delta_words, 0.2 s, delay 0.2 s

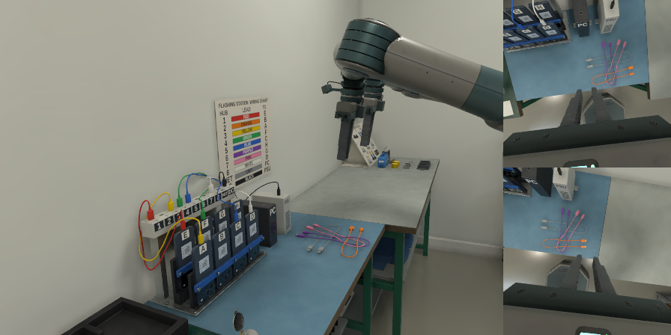R 414 220 1368, -12 99 7, 50 0 87, 27. L 272 218 1122, -13 99 7, 50 1 87, 23. Base. Camera 566, -1 21 98, 100 5 0

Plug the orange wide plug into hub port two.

R near 1 tipaway 0 L near 1 tipaway 0 B489448500
